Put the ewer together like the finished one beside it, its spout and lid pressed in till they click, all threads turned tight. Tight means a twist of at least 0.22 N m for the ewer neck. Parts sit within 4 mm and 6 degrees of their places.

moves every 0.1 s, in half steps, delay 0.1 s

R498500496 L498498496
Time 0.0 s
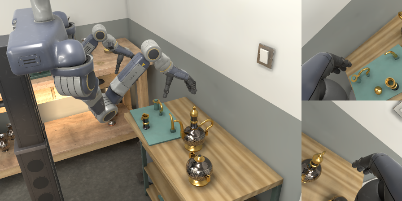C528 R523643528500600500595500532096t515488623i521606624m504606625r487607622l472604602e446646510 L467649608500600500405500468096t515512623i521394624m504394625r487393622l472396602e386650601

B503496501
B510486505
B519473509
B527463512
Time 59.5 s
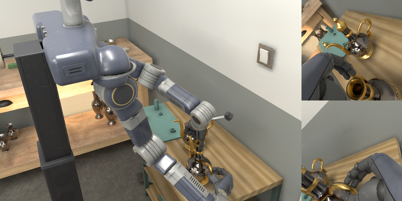C528 R551707475467526591594500535011t515534624i524559625m506561625r490540564l479539558e491661460 L541687500500600500506500400053t515487624i523420625m506419625r490460566l479461559e496626532

Le478532484
Le477530482
Le479528481
Le478524479
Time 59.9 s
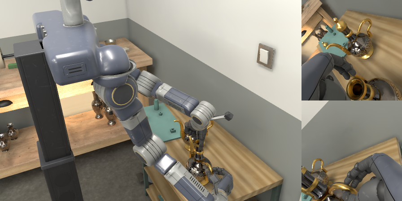C528 R551707475467526591594500535011t515534624i524559625m506561625r490540564l479539558e491661460 L541687500500600500506500400053t515487624i523420625m506419625r490460566l479461559e491633529

Le477522477
Le476520475
Le478518475
L497498499e477516473
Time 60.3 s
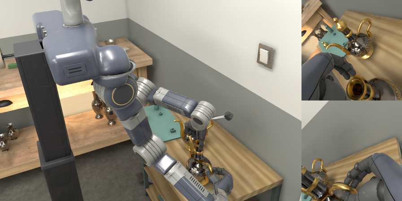C528 R551707475467526591594500535011t515534624i524559625m506561625r490540564l479539558e491661460 L541687500500600500506500400053t515487624i523420625m506419625r490460566l479461559e485639524

Le479514472
Le479510472
Le478508470
Le478506470
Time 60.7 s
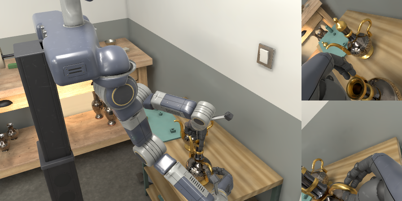C528 R551707475467526591594500535011t515534624i524559625m506561625r490540564l479539558e491661460 L541687500500600500506500400053t515487624i523420625m506419625r490460566l479461559e480642518

Lt500496500i500503500m500504500e481504471
L498500501t500495500i500505500m500505500
L500500500t500495500i500505500m500505500
L503500501t500496500i500505500m500505500
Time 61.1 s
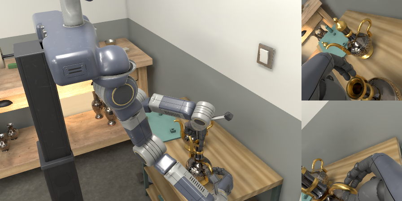C528 R551707475467526591594500535011t515534624i524559625m506561625r490540564l479539558e491661460 L541687499500600500506500400047t515484624i523422625m506423625r490460566l479461559e477643513

L501498502t500496500i500505500m500505500
Lt500496500i500505500m500505500
Lt499500500i501500500m500499500
L497502499t500492499i500504499m500504499r500500499
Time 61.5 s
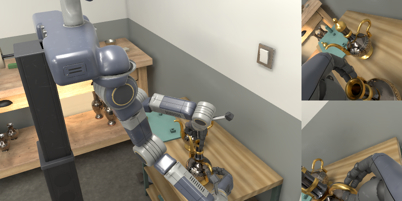C528 R551707475467526591594500535011t515534624i524559625m506561625r490540564l479539558e491661460 L542687500500600500506500400039t515481624i523427626m506427626r490460566l479461559e477643513

L497506499500506500500t501482496i499509498m500509497r500500497l500500498
L498506501500542500500t502475493i498513497m499513495l501500497
L498504501500584500500r500500497e445560544
L496504502500606500500t503476494i499515497m500514496r500500497l501499497
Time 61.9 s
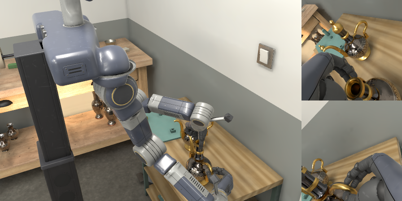C528 R551707475467526591594500535011t515534624i524559625m506561625r490540564l479539558e491661460 L542688499500600500493500400036t515478624i524428625m506428625r490460564l479461558e475645515

L498504501500610500500r500500497
L498504501500610500500r500500497l500500498
L497504499500610500500t502475493i498513497m500512496r500500497l500500498
L497504497502610499500
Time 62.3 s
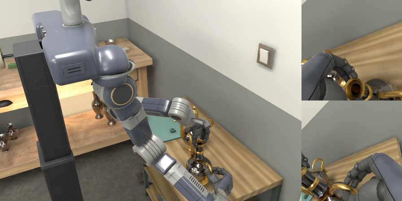C528 R551707475467526591594500535011t515534624i524559625m506561625r490540564l479539558e491661460 L542688500500600500424500436035t515479624i524429625m506429625r490460560l479460554e461658528

L497504497502610499500r500499498l500499498
L495504498500608500500
L496504500500606500500e494504535
L496504500500604500500r499499499l500499499
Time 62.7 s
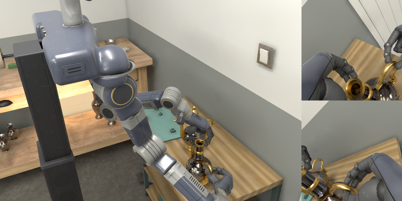C528 R551707475467526591594500535011t515534624i524559625m506561625r490540564l479539558e491661460 L542688500500600500401500511035t515479624i524429625m506429625r490459558l479459552e452662538

L496506500500604500500
L495506498500606500500
L496504500501610502500r500499499
L496504500499610503500
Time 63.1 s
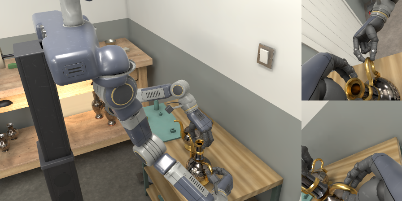C528 R551707475467526591594500535011t515534624i524559625m506561625r490540564l479539558e491661460 L542688499501600501437500578035t515479624i524429625m506429625r490459557l478458551e459660544

L496504500499610503500
L494504501500610500500
L494504501500610500500t503477494i499512497m500511497r500499499
L496502500499578503500t501489498i499505499m500505499
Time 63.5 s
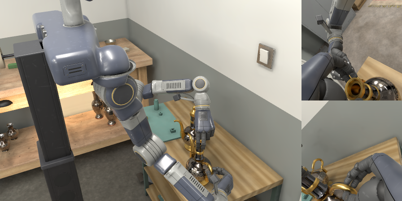C528 R551707475467526591594500535011t515534624i524559625m506561625r490540564l479539558e491661460 L542688499501600501515499599035t515479624i523429625m506429625r490458556l478458551e478648547

L496500500499532503500t500501500i500499500m500499500r500501500
L495498502500508500500t499501500i500498500m500498500r500501500
L495496502500500500500t499502500i500497500m500497500
L496496502500468500500t499503500i500496500m500496500
